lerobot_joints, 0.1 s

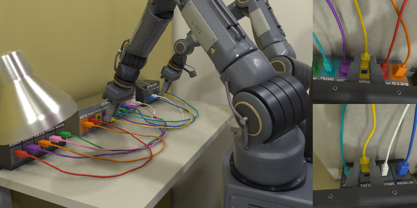R joints 32 33 15 88 -30 32 -5, 574 -407 50, 42 0 -91, 0 100 0, 15. L joints -33 50 -10 89 -39 34 54, 574 3 49, 42 0 -91, 1 100 0, 15. Torso joints 535. Base. Camera -4 818 345, 43 -87 -25, -89 -45 0
{"right_j1.pos": 32.4, "right_j2.pos": 33.1, "right_j3.pos": 14.8, "right_j4.pos": 87.8, "right_j5.pos": -30.4, "right_j6.pos": 31.9, "right_j7.pos": -4.6, "right_grip.pos": 14, "left_j1.pos": -33.3, "left_j2.pos": 49.7, "left_j3.pos": -10.4, "left_j4.pos": 88.6, "left_j5.pos": -38.7, "left_j6.pos": 33.5, "left_j7.pos": 53.7, "left_grip.pos": 14, "t1.pos": 535.4, "forward.pos": 0.0, "left.pos": 0.0, "turn_left.pos": 0.0}

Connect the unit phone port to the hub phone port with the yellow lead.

{"right_j1.pos": 32.2, "right_j2.pos": 33.3, "right_j3.pos": 14.8, "right_j4.pos": 87.5, "right_j5.pos": -30.5, "right_j6.pos": 32.0, "right_j7.pos": -4.5, "right_grip.pos": 0, "left_j1.pos": -33.1, "left_j2.pos": 49.9, "left_j3.pos": -10.3, "left_j4.pos": 88.3, "left_j5.pos": -38.6, "left_j6.pos": 33.6, "left_j7.pos": 53.5, "left_grip.pos": 0, "t1.pos": 535.4, "forward.pos": 0.0, "left.pos": 0.0, "turn_left.pos": 0.0}
